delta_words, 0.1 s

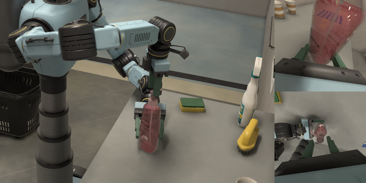R 114 744 1296, 0 100 1, 25 1 -97, 43. L 115 928 1287, 0 44 -90, -100 0 0, 71. Camera 1893, 4 51 86, 100 -8 0

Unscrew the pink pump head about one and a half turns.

R up 9 cw 26 L right 0 close 10
